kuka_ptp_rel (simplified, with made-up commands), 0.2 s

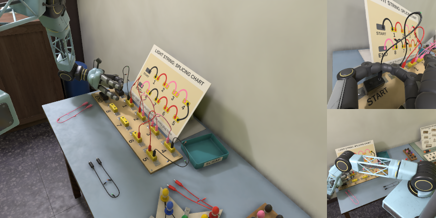R joints -23 90 11 68 -95 89 -123, 811 123 77, 47 -87 -17, -85 -49 17, 0, tips 0 -12 159, 30 115 165, 0 7 161, -30 115 165. Torso joints 707. Base. Camera -15 -559 751, 70 36 -61, 52 -85 9

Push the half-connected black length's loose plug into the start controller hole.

PTP_REL {A1 -0.22, A2 -0.17, A3 0.05, A4 0.51, A5 0.20, A6 0.17, A7 0.37}
GRIP(0.3)
SET_index({index_x 0.0, index_y 1.3, index_z -0.2})
